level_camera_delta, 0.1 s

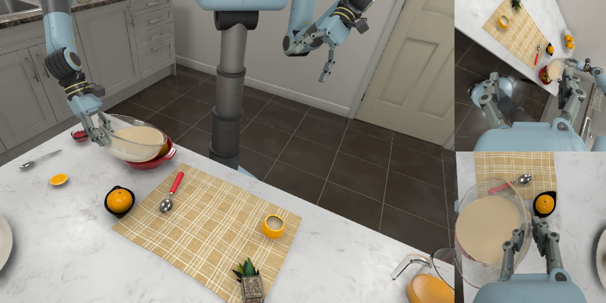R -312 521 625, 43 83 -35, -51 -10 -86, 7. L 243 306 730, -53 71 -47, -79 -61 -2, 104. Camera 1454, 5 65 76, 100 -7 0

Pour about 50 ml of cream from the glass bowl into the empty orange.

R502495502503500499494 L500500501
